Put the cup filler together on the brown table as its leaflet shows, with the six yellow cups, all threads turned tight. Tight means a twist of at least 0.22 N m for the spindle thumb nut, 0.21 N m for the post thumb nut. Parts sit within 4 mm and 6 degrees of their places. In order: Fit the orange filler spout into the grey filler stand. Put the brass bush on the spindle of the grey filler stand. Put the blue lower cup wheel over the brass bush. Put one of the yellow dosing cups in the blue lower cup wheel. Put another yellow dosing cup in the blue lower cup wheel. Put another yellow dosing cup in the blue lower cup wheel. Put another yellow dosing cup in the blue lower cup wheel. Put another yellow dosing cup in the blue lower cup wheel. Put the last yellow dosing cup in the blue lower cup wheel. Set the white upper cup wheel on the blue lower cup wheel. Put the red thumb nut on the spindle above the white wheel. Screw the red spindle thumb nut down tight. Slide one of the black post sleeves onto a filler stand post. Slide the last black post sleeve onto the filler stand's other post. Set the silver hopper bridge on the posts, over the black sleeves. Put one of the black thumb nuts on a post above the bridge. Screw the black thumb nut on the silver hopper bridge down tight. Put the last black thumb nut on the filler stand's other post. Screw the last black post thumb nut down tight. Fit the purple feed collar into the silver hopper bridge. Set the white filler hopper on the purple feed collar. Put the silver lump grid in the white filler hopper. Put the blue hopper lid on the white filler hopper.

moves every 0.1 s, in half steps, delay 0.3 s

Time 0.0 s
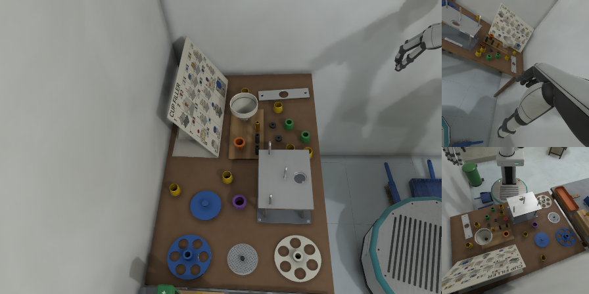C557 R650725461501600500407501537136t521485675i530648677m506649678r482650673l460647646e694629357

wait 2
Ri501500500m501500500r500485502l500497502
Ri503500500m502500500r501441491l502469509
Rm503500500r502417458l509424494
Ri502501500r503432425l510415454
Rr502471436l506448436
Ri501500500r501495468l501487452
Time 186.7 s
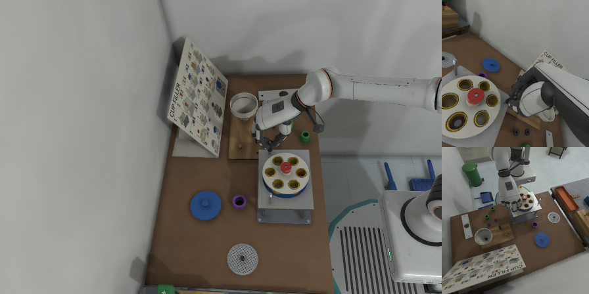C557 R516743409499600499400499508006t521553676i534581678m509581677r486561579l469560572e630650355

R502510500
R502510500
R502510500
R502510500
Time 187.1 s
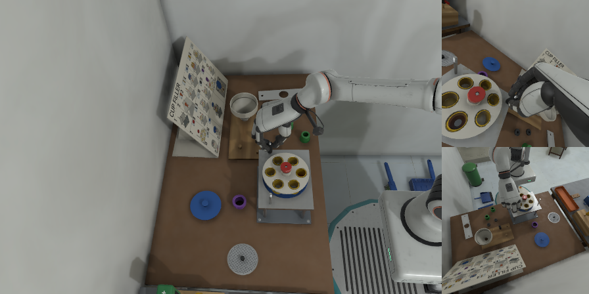C557 R516746409499600499400499508006t520553676i534581678m509581677r486561579l469560572e630650355

hold
R502502500
R502502500
R502504500
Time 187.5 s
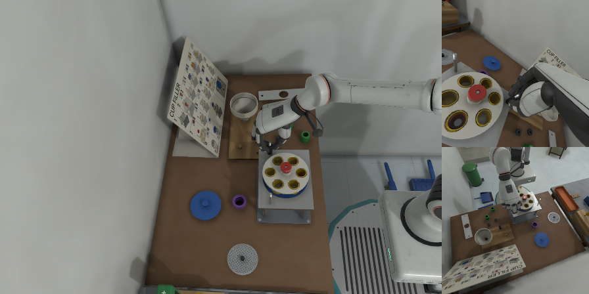C557 R516748409499600499400499507006t520553676i534581678m509581677r486561579l469560572e629650356

hold
hold
hold
Rt501505499i499497499m500498499
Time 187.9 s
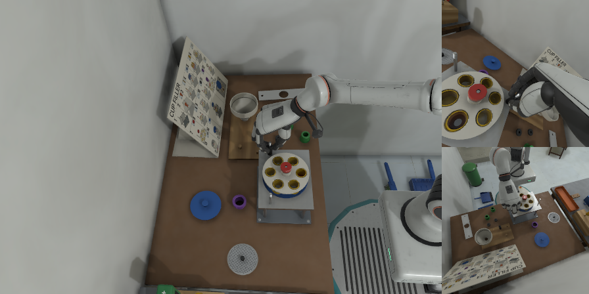C557 R516749409499600499400499508006t520553676i534581678m509581677r486561579l469560572e629650356

Rt500499500i500499500m500499500
Ri500501500m500501500
Rt500498500i500501500m500502500
Rt500498500i500502500m500502500
Rt500497500i500503500m500503500
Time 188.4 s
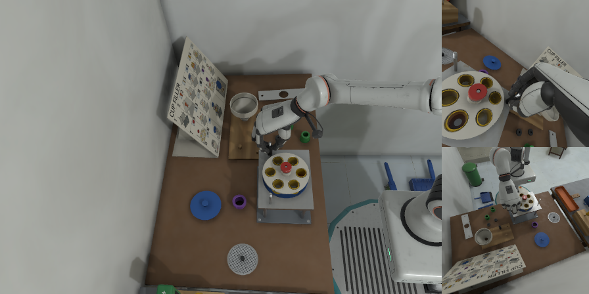C557 R516749409499600499400499508008t520552676i534582678m509581678r486561579l469560572e629650356

Ri500503500m500503500
R500498498
Rt501498500r500498506l501498505
Rm500501500r500498505l500498504
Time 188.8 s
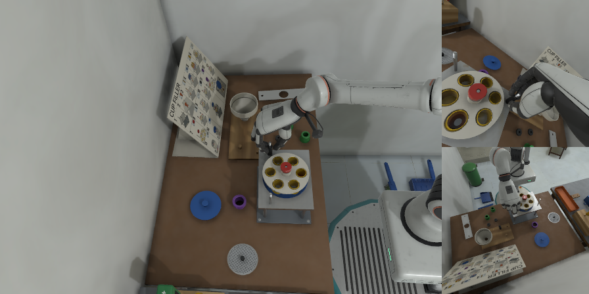C557 R516749409499600499400499508013t520550676i534585678m509584678r486561579l469560572e629650356

R502488500t501498500r500497509l501497507
R502468500l500500505
R499452508t500494501i500505500m500506501r500500505l500501504
R496448522500498500500r500500503l500500502
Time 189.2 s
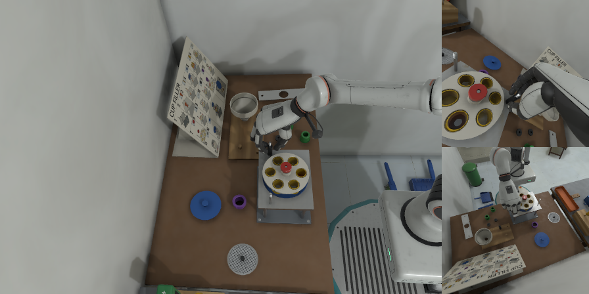C557 R516749409499600499400500508018t521547676i534587678m509586678r486559584l469558576e629650356

R492472543500490500500m500504500r500500503l500500502
R490516565500480498500r500500503l501499502
R487550575500472498500r500500502
R487560573500468500500l501499501
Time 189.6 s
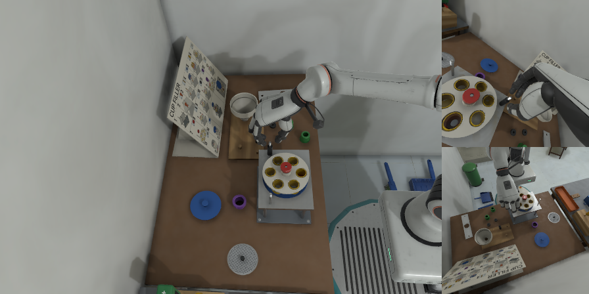C557 R516739412499600500400499506028t521542677i534591678m509592678r486557591l469557581e630650355

R489562571500466500500l501499501
R489562569500466502500
R490560565500470502500l500499501
R490558563502472500500
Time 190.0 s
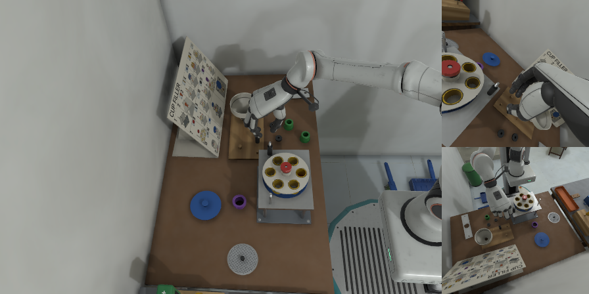C557 R513748426500600500401500487029t521541677i534592678m509592678r486557593l470557583e618654368

R491552551502478500500
R495542534502486500500
R500526516
R502510504500498502500
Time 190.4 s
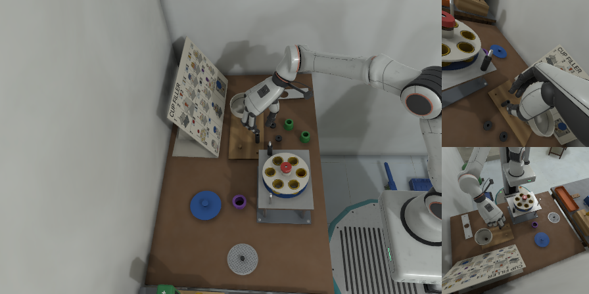C557 R511761441500600500407500464029t521541677i534592678m509592678r486557594l470555584e605664385

R502500498500500502500
hold
hold
hold
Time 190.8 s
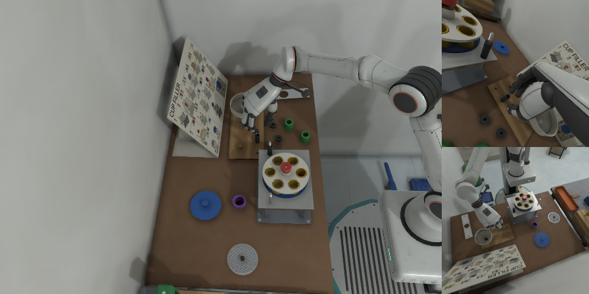C557 R510768446500600500410500457029t521541677i534592678m509592678r486557594l469555585e601669391

R493506489
R488516481
R490532483502498498500
R495542491t500504500i500497500m500497500
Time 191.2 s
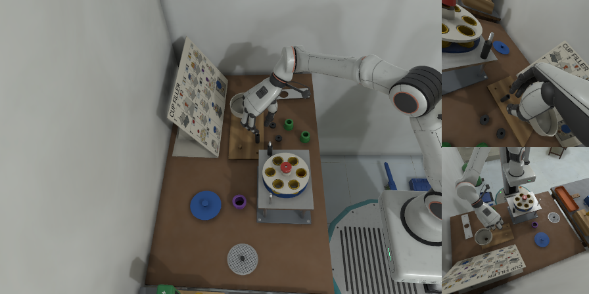C557 R510768446500600500409500457029t521541677i534592678m509592678r486557594l469555585e601669391

R498540496t501504499i499497499m500499499
R500526498500500502500t501508498i499495499m500497499r500500498l501501498
R502512498t500501500i500499500m501500500r499500500l501500500
Rt500504500i500498500m500498500r500500499l500500499
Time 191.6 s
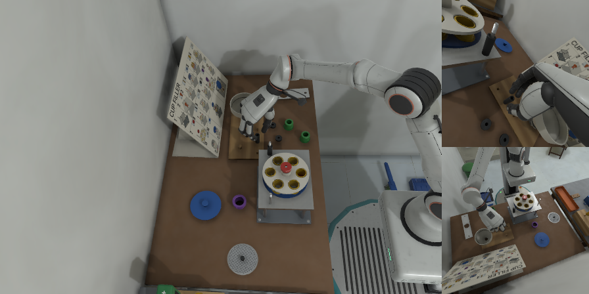C557 R507776443501600500410501457026t521543677i534590678m509591678r486557594l469555585e599671391

Rt500507498i500496499m500497499r500500496l500500497
Rt500500501i500498500m500499500r500500501l500500501
Rt500501501i500497500m500497501
hold
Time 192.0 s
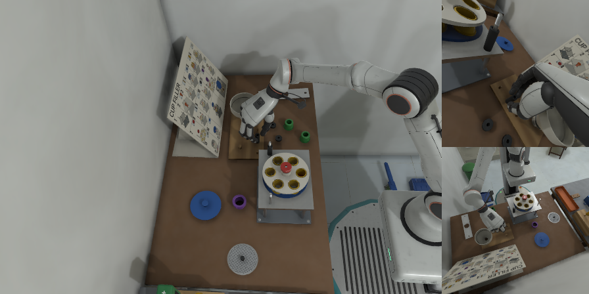C557 R507779443500600500410500457018t522548676i533587678m509589677r486557593l470555583e598672392

Rt500504500i500496500m500496500
Rt500504500i500496500m500495500
Rt500504500i500499500m500495500
Rt500499500i500501500m500495500
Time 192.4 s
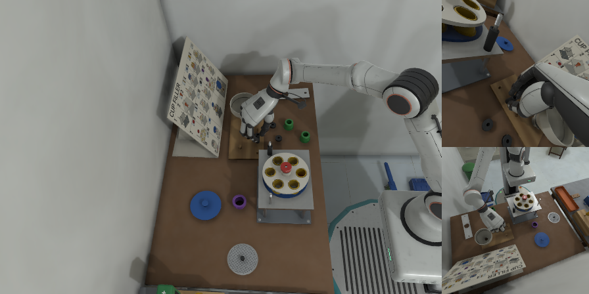C557 R507778443500600500410500457012t522551677i533583678m509586678r486557594l469555585e598672392

Rt500504498i500498499m500499499
Rt500508497i499495499m500498498r500500497l501501497
Ri499496499r500500496l501501496
Rt501508498i499496499m500497499r500500496
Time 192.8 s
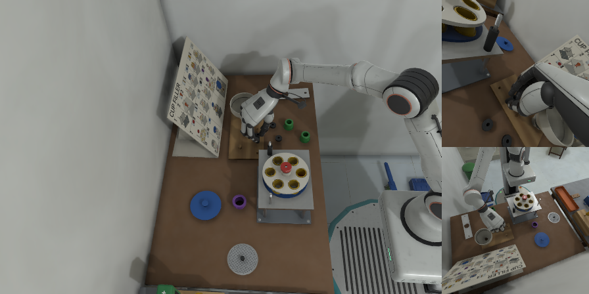C557 R507778443500600500410500457009t522551677i534583678m509581678r486557594l469555585e598672392

Rt501508498r500500496l501501496
Ri499496499r500500496
Rt501508498m499496498r500501496l501501497
Rr500501496l500501497
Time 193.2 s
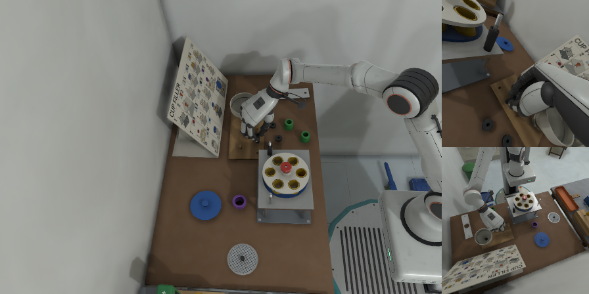C557 R507778443500600500410500457007t521553676i534581678m509582678r486557590l470556581e598672392

R502494498t501509498i499495498r500501496l500501497
R502480498t501509497i499494498m500496498r500501496l500501497
R502464500r500501497l500501497
R500446498r499501497
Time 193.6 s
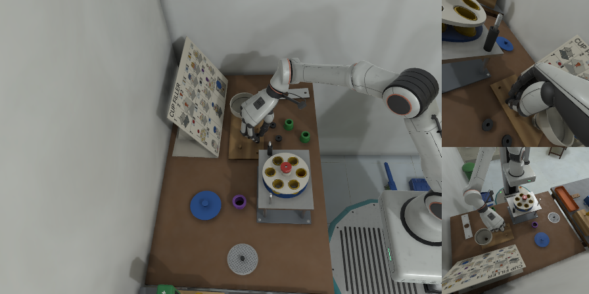C557 R507778443500600500410500457007t521554676i534582678m508582677r486558584l470558576e598672392

R500432496500502500500r499502498
R503414492500506500500t501510497i499494498m500496498l500500499
R503402488500510500500r500502499
R502398478500512500500t501511497i499493498m500495498
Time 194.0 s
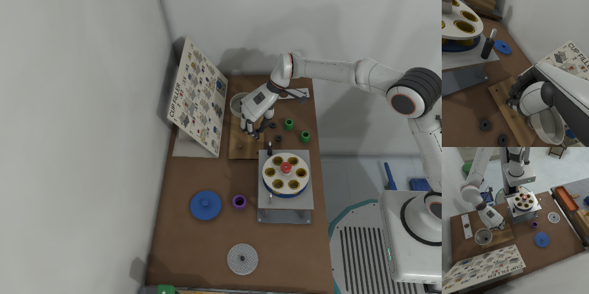C557 R507770443500600501410500457006t521554676i534581678m508582677r486559580l469559573e600670391

R503402468498512498500
R505408454498514500500
R506416442500516500500
R507428424500516500500
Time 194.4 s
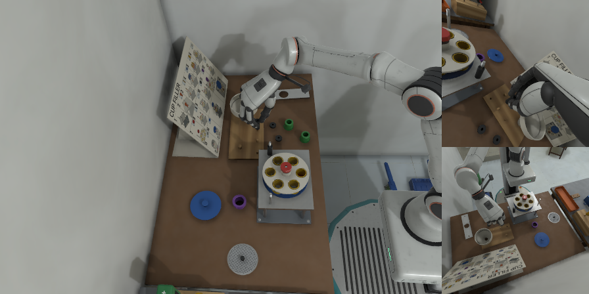C557 R508749439500600501407500464006t521554676i534581678m509582677r486561579l469559572e605663384

R509442412500516498500
R509460406500516498500
R508470400498516500500
R510478398498516500500
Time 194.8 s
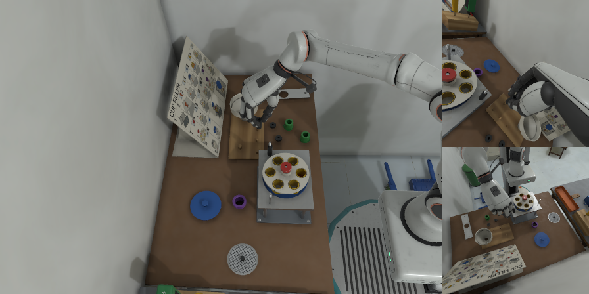C557 R508733425500600501403500476006t521554676i534581678m509582677r486561579l469559572e614656372

R510484397500516500500
R508490398500516500500
R508494396498514500500
R510498397498514500500
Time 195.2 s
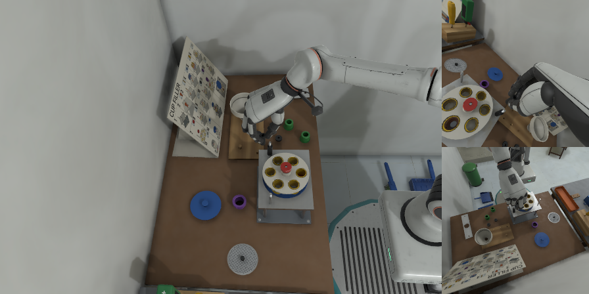C557 R510727404500600500401500489006t521554676i534581678m509582677r486561579l469559572e626650358

R510500397500514500500
R508500402500512500500
R507500408498510500500
R507500428498506500500
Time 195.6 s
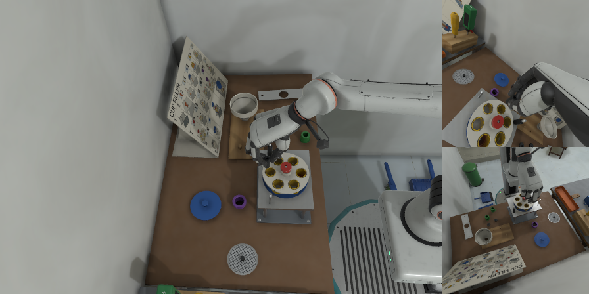C557 R512726381501600501400501501006t521554676i534581678m509582677r486561579l469559572e638649349

R505498450498504500500
R502498476
hold
R502500500
